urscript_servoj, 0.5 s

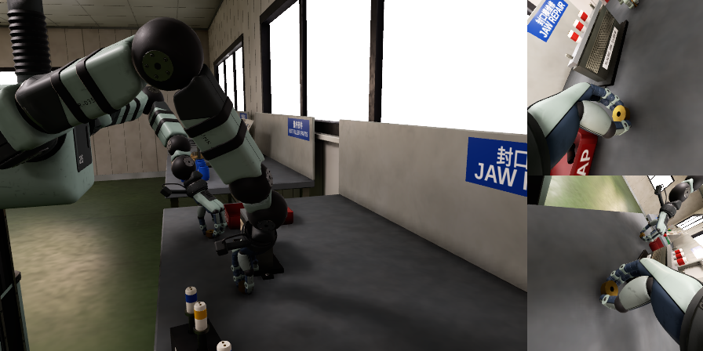R joints 118 29 13 100 -11 -33 -112, 438 -175 877, 1 1 -100, -16 99 0, 22, tips 13 22 104, 20 56 106, 5 57 105, -8 34 54. L joints 113 55 34 129 16 22 -79, 404 174 877, -1 1 -100, -75 66 1, 23, tips 13 -20 104, 20 -55 105, 5 -56 105, -8 -34 54. Torso joints 769. Base. Camera 320 -897 1231, 21 96 -18, 97 -22 -3
servoj([2.0522, 0.4999, 0.2221, 1.7493, -0.1876, -0.5705, -1.9468]) # right
rq_move(185) # right
set_thumb([0.013, 0.022, 0.104]) # right
set_index([0.020, 0.056, 0.106]) # right
set_middle([0.005, 0.057, 0.105]) # right
set_ring([-0.008, 0.034, 0.054]) # right
servoj([1.9654, 0.9626, 0.6014, 2.2462, 0.2870, 0.3886, -1.3757]) # left
rq_move(181) # left
set_thumb([0.013, -0.020, 0.104]) # left
set_index([0.020, -0.055, 0.105]) # left
set_middle([0.005, -0.056, 0.105]) # left
set_ring([-0.008, -0.034, 0.054]) # left
set_torso([0.769])
set_base([0.000, 0.000, 0.0000])

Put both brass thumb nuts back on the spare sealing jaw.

servoj([2.1575, 0.4025, 0.1903, 1.6980, -0.2020, -0.8423, -2.0945]) # right
rq_move(233) # right
set_thumb([0.014, 0.034, 0.101]) # right
set_index([0.019, 0.049, 0.104]) # right
set_middle([0.005, 0.051, 0.103]) # right
set_ring([-0.008, 0.034, 0.050]) # right
servoj([2.1664, 0.9157, 0.6525, 2.3958, 0.5597, 0.5136, -0.8774]) # left
rq_move(231) # left
set_thumb([0.013, -0.031, 0.102]) # left
set_index([0.019, -0.050, 0.104]) # left
set_middle([0.005, -0.050, 0.103]) # left
set_ring([-0.008, -0.034, 0.051]) # left
set_torso([0.770])
set_base([0.000, 0.000, 0.0002])
